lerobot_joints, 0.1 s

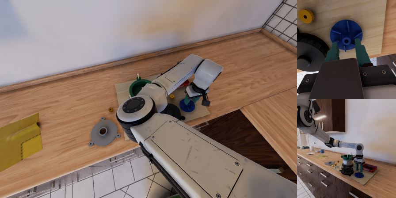R joints -38 64 97 95 -64 -85 -61, 753 -126 64, 0 0 -100, 1 -100 0, 40. Torso joints 588. Base. Head -14 59. Camera 508 178 600, 50 -13 -86, -25 -97 0
{"j1.pos": -37.6, "j2.pos": 64.4, "j3.pos": 97.4, "j4.pos": 95.1, "j5.pos": -63.7, "j6.pos": -85.3, "j7.pos": -60.8, "grip.pos": 42, "t1.pos": 588.5, "forward.pos": 0.0, "left.pos": 0.0, "turn_left.pos": 0.0, "pan.pos": -14.3, "tilt.pos": 58.8}

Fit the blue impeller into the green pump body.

{"j1.pos": -37.6, "j2.pos": 64.2, "j3.pos": 97.5, "j4.pos": 94.7, "j5.pos": -63.6, "j6.pos": -85.1, "j7.pos": -60.5, "grip.pos": 42, "t1.pos": 588.4, "forward.pos": 0.0, "left.pos": 0.1, "turn_left.pos": 0.0, "pan.pos": -14.2, "tilt.pos": 58.7}
